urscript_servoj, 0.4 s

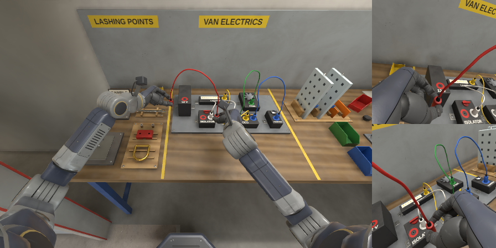R joints 46 31 -76 114 -11 -75 108, 555 -128 151, 62 46 -63, 62 -78 4, 3, tips 15 34 124, 16 60 126, 6 44 63, -10 43 57, -22 41 52. L joints 42 51 -64 92 52 -49 58, 607 66 186, 15 -76 -63, -99 -16 -5, 2, tips 14 -36 124, 15 -62 126, 6 -45 64, -10 -42 57, -22 -41 52. Torso joints 554. Base. Head 0 49. Camera 111 0 612, 66 0 -75, 0 -100 0
servoj([0.8029, 0.5483, -1.3254, 1.9821, -0.1908, -1.3062, 1.8903]) # right
rq_move(246) # right
set_thumb([0.015, 0.034, 0.124]) # right
set_index([0.016, 0.060, 0.126]) # right
set_middle([0.006, 0.044, 0.063]) # right
set_ring([-0.010, 0.043, 0.057]) # right
set_little([-0.022, 0.041, 0.052]) # right
servoj([0.7371, 0.8962, -1.1243, 1.6084, 0.9145, -0.8609, 1.0160]) # left
rq_move(249) # left
set_thumb([0.014, -0.036, 0.124]) # left
set_index([0.015, -0.062, 0.126]) # left
set_middle([0.006, -0.045, 0.064]) # left
set_ring([-0.010, -0.042, 0.057]) # left
set_little([-0.022, -0.041, 0.052]) # left
set_torso([0.554])
set_base([0.000, 0.000, 0.0000])
set_head([-0.0001, 0.8484])

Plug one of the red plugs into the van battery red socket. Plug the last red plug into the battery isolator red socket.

servoj([0.3568, 0.6616, -1.1501, 1.7774, -0.3728, -1.6360, 2.2007]) # right
rq_move(255) # right
set_thumb([0.017, 0.043, 0.121]) # right
set_index([0.017, 0.051, 0.123]) # right
set_middle([0.006, 0.044, 0.064]) # right
set_ring([-0.011, 0.042, 0.056]) # right
set_little([-0.021, 0.040, 0.052]) # right
servoj([0.5790, 1.0573, -1.0622, 1.2943, 1.1354, -0.7893, 0.8234]) # left
rq_move(255) # left
set_thumb([0.016, -0.048, 0.120]) # left
set_index([0.017, -0.051, 0.123]) # left
set_middle([0.006, -0.045, 0.063]) # left
set_ring([-0.011, -0.042, 0.057]) # left
set_little([-0.022, -0.042, 0.051]) # left
set_base([0.000, 0.000, 0.0001])
set_head([0.0010, 0.8482])
